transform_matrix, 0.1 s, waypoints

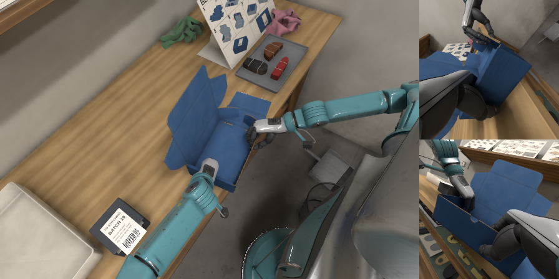R 393 -197 886, 25 45 -86, 86 31 41, 0, tips 15 30 124, 20 45 124, 4 42 122. L 469 -21 870, 38 5 -92, -24 97 -5, 12, tips 15 -29 124, 21 -56 126, 4 -56 125. Base. Camera 229 172 1628, 35 -36 -87, -81 -58 -8
right matrix: -0.449 0.859 0.248 0.393 0.839 0.309 0.448 -0.197 0.308 0.409 -0.859 0.886; gripper: 0.000; thumb: 0.015 0.030 0.124; index: 0.020 0.045 0.124; middle: 0.004 0.042 0.122
left matrix: -0.895 -0.238 0.377 0.469 -0.238 0.970 0.047 -0.021 -0.377 -0.048 -0.925 0.870; gripper: 0.012; thumb: 0.015 -0.029 0.124; index: 0.021 -0.056 0.126; middle: 0.004 -0.056 0.125
base: 0.000 0.000 0.000

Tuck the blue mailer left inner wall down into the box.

right matrix: -0.447 0.860 0.245 0.394 0.840 0.309 0.445 -0.197 0.307 0.405 -0.861 0.886; thumb: 0.014 0.041 0.121; index: 0.019 0.036 0.120; middle: 0.004 0.040 0.121
left matrix: -0.895 -0.233 0.381 0.469 -0.233 0.971 0.047 -0.019 -0.381 -0.047 -0.924 0.871; gripper: 0.000; thumb: 0.016 -0.036 0.123; index: 0.021 -0.049 0.124; middle: 0.004 -0.054 0.124
